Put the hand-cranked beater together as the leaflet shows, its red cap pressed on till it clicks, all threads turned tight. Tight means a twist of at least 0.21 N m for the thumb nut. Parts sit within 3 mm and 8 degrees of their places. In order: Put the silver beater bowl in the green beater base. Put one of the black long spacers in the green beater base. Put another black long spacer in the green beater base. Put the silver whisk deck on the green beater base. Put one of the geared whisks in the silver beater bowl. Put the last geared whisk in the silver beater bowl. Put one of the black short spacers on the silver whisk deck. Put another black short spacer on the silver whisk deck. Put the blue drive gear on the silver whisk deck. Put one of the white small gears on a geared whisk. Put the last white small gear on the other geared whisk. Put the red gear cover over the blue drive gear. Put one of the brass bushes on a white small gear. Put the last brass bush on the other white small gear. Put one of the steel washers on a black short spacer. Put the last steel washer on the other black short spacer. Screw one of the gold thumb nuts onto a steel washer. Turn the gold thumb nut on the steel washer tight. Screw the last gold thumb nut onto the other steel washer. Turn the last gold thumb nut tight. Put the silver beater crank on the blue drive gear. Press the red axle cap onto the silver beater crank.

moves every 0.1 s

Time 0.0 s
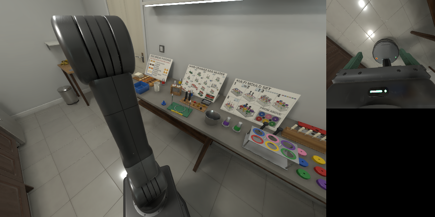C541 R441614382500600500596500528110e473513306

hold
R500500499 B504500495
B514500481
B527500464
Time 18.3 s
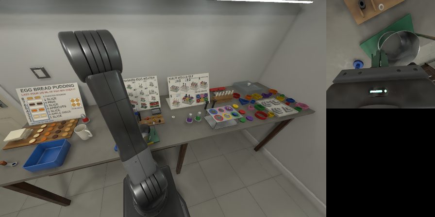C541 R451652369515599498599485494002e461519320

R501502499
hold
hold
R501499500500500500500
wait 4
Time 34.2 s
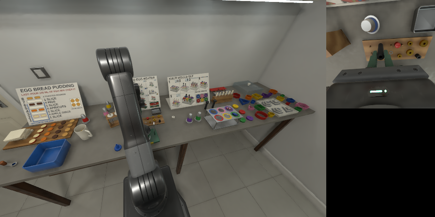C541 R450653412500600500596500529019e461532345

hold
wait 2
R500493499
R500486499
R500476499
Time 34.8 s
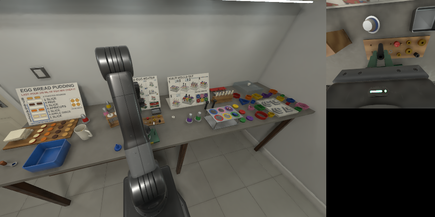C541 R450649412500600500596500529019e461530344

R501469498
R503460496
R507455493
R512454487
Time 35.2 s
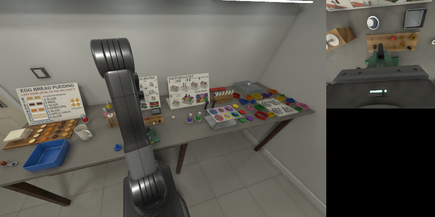C541 R451634411500600500596500529019e466524335

R516457481
R521463475
R526470470
R530478467
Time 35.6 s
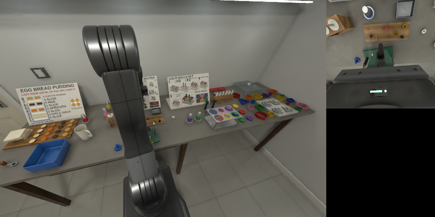C541 R462617399500600500596500529019e473516320

R532484465
R532490463
R532494462
R531498464
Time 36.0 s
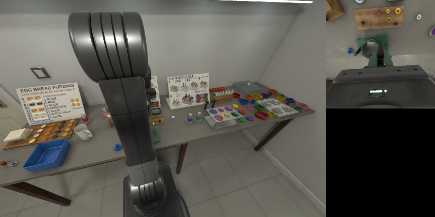C541 R474613386499600500596500529019e481512304

R528500468
R520502477
R512503486
R505502494
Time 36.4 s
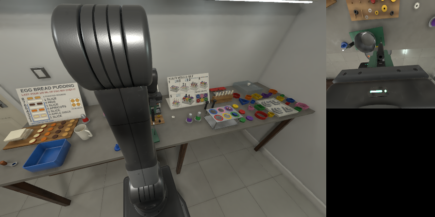C541 R484614376500600500596500529019e484511295

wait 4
R500500500
hold
hold
R500504500
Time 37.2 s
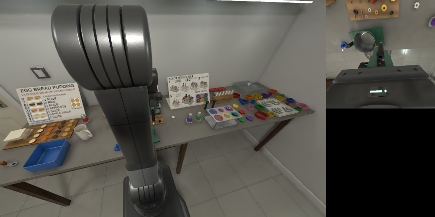C541 R484614376500600500596500529019e484511295

R500508500
R500510500
R500510500
hold
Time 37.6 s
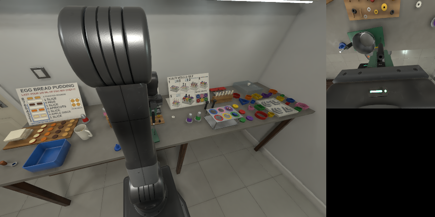C541 R484618376500600500596500529019e483511297

R500501500
hold
hold
R500506500
R500514500
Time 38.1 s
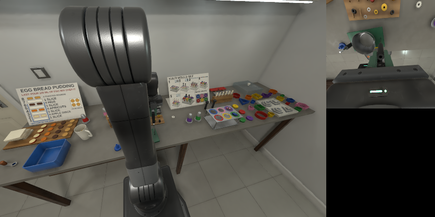C541 R484620376500600500596500529019e483511298

R500524500
R500531500
R500535500
R500534499
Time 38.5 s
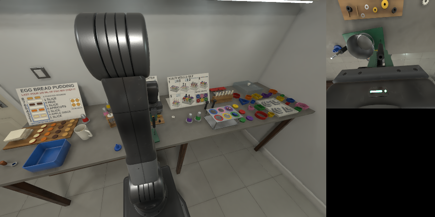C541 R484632376500600500596500529019e482512307

R500533499
R500532500
R500529500
R500525500
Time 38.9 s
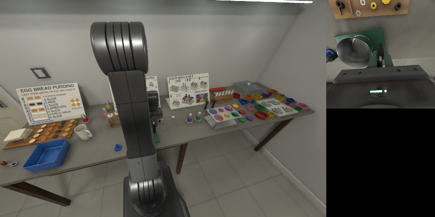C541 R484646376500600500596500529019e479515319

R500518500
R500511500
hold
hold
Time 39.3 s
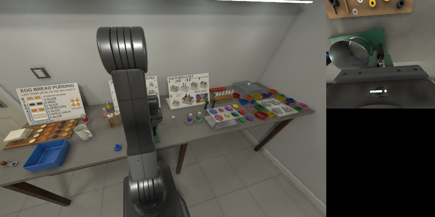C541 R484652376500600500596500529019e478517324

hold
R500500500500500500512
hold
hold
hold
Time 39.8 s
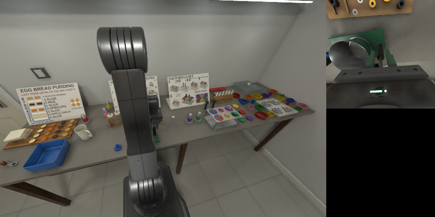C541 R484652376500600500596500529031e478517324

R500496499
R500489499
R500479499
R500467499
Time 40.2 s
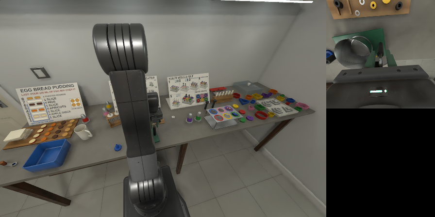C541 R484646376500600500596500529031e479516319

R500460499
R500458499
R500464499
R500475499
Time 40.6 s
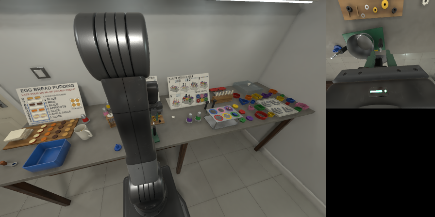C541 R484629376500600500596500529031e482512305

R500486500
hold
hold
hold
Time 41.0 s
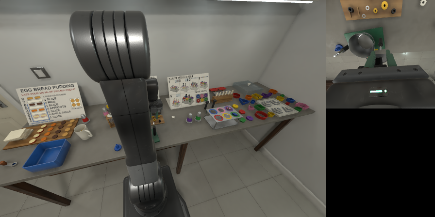C541 R484627376500600500596500529031e482512303

hold
hold
B500497500
B500492500
B500485500
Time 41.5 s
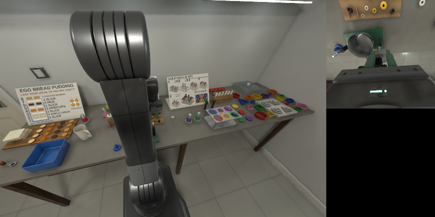C541 R484627376500600500596500529031e482512303

B500479500
B500473500
B500468500
B500462500
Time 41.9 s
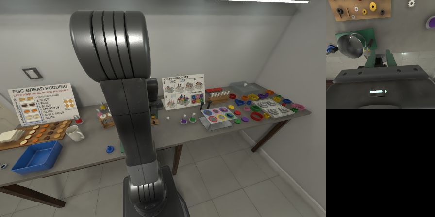C541 R484627376500600500596500529031e481512302

B500457501
B500453501
B500448500
B500444500
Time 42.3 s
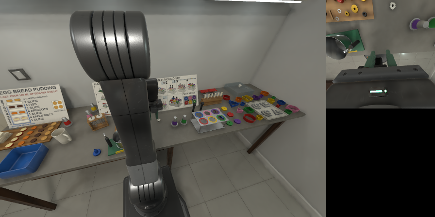C541 R484627376500600500596500529031e480512302

B500440500
B500437500
B500434501
B500431501
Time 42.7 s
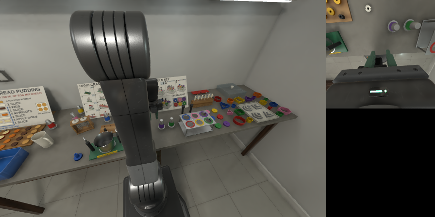C541 R484627376500600500596500529031e479512302

B499429500
B499428500
B500427501
B500427501
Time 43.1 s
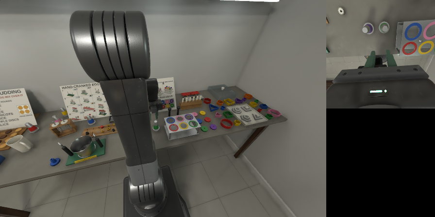C541 R484627376500600500596500529031e482512303

B500427500
B500427500
B500428500
B500430501
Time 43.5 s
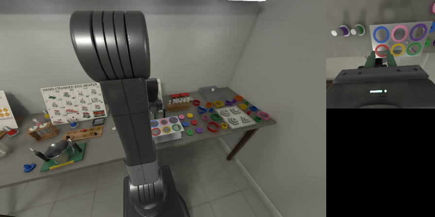C541 R484627376500600500596500529031e478512302

B500432501
B500435500
B500438500
B500441500
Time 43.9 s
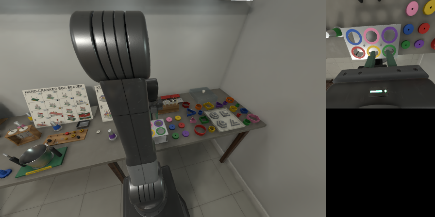C541 R484627376500600500596500529031e482512303

B500445501
B500449501
B500454500
B500459500
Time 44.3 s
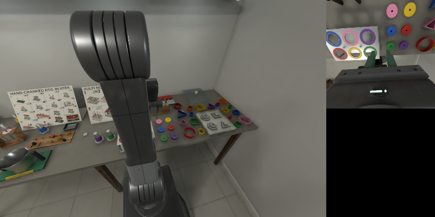C541 R484627376500600500596500529031e482512303

B500464500
B500470500
B500475500
B500481500
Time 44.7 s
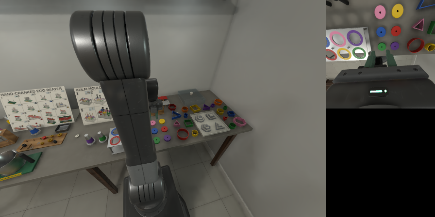C541 R484627376500600500596500529031e481512302

B500487500
B500494500
hold
hold
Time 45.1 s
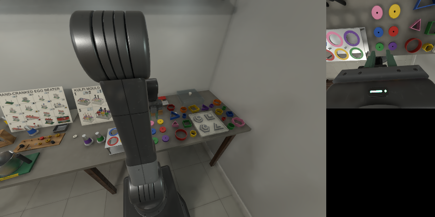C541 R484627376500600500596500529031e482512303

hold
hold
R500498505500503500500
R500497513500506500540
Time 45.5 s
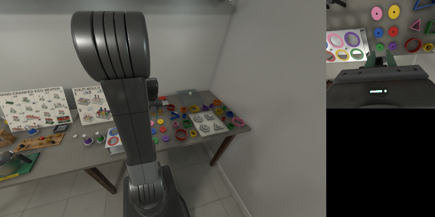C541 R484627377500600500596500527031e482512304

R500498526500512500540
R500498538500519500540
R500499551500525500540
R500500560500529500540
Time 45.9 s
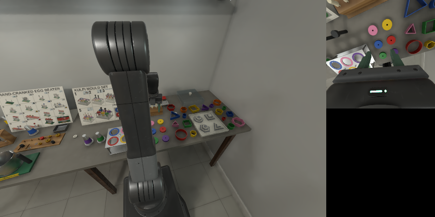C541 R484626396500600500600500495067e480515317

R500500564500531500524
R500500565501531500500
R500500565501531500500
R500500565500532500500
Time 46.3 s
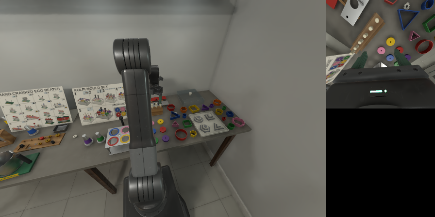C541 R483626425500600499586500449080e478525339

R500500565500532500500
R500501564501531499500
R500506560501529499500
R500513556501528500500
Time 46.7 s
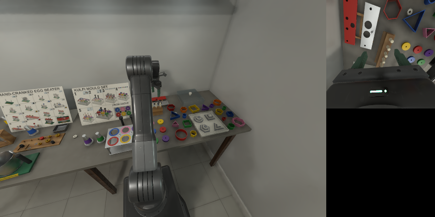C541 R483628452500600499555499416080e477541361

R500522549501524500500
R500530540501520500500
R500537528501514500500
R500538517501508500500
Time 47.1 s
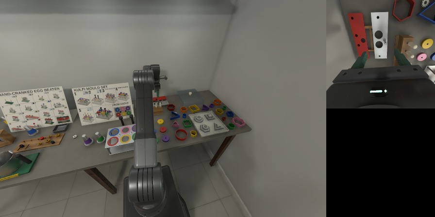C541 R483640467500600499531499405080e476561377

R499530507501504500500
R499520502
R500509499
hold
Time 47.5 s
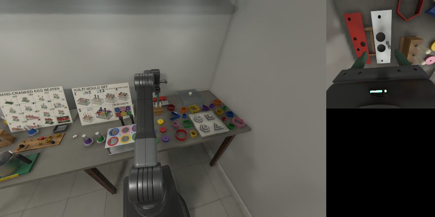C541 R483650469500600499528499404080e476567380

hold
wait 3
R499499498
hold
hold
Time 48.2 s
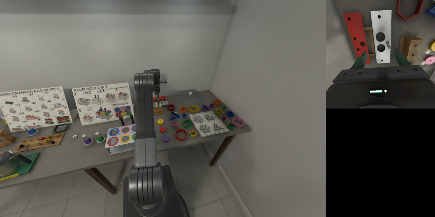C541 R482650469500600500528500404080e476566380

hold
R500507498
R501516496500501500500
R501526495501502500500
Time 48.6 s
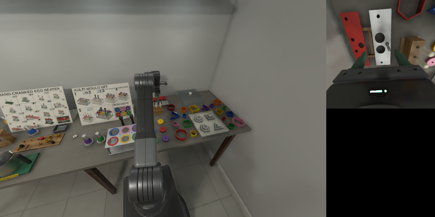C541 R483655468500600500527500404080e476567380

R501531495501502500500
R501529496
R501523497500501500500
R500515497
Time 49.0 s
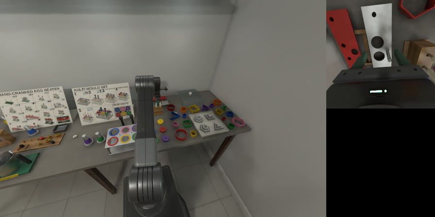C541 R483667467500600500525500403080e476571382

R500507498
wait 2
R499499499500500500460
R499499499500500500460
R500499499500500500460
R500499499
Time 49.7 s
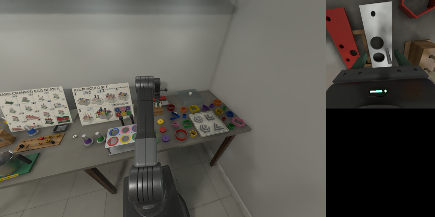C541 R483668467500600500525500403080e476571383

hold
R500499499500500500490
R500499499500500500490
R500499499500500500490
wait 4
R499492499
R499483499
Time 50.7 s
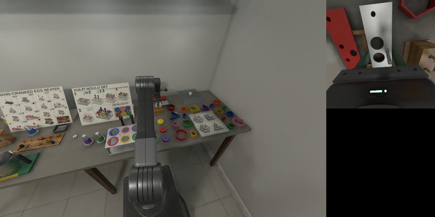C541 R483667467500600500525500403066e476571382

R500468498
R500456498
R500448496
R500447493
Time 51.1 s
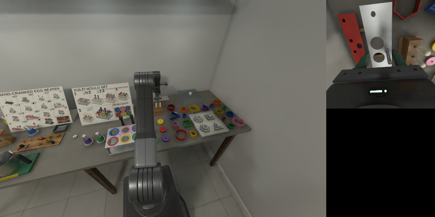C541 R483651466500600500525500403066e476563378

R500447489
R499448484
R499451476
R500457469
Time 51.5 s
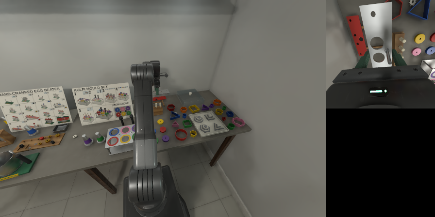C541 R483629460500600500525500403066e477550369

R500470462
R499483459
R499494467
R500500479
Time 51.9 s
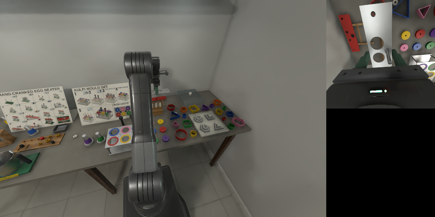C541 R483620446500600500525500403066e478536355

R500502490
hold
hold
hold
B500504500
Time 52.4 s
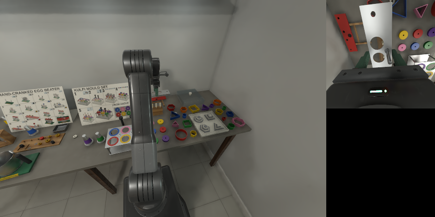C541 R483621442500600500525500403066e478535354

B500512500
B500520500
B500528499
B500536499
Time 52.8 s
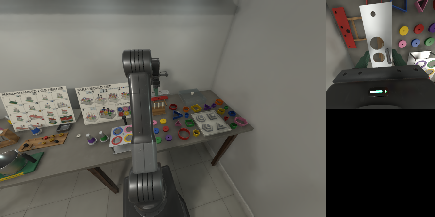C541 R483621442500600500525500403066e477535354

B500543499
B499549499
B499555499
B500560499
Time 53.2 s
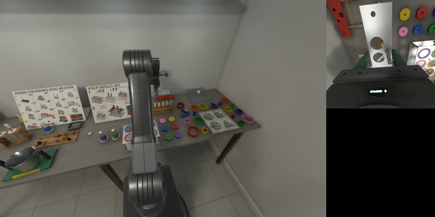C541 R483621442500600500525500403066e477535354

B500564499
B500567499
B500569498
B500570498
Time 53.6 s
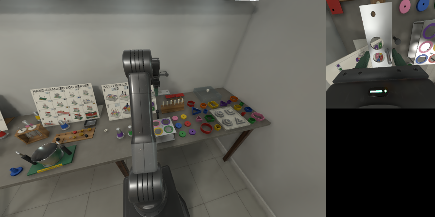C541 R483621442500600500525500403066e478535354

B499570499
B499570499
B500568499
B500564499
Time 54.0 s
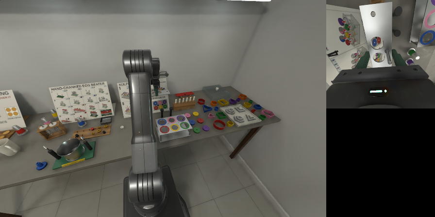C541 R484621442500600500525500403066e478535354

B500560499
B499556498
B499551498
B500544499
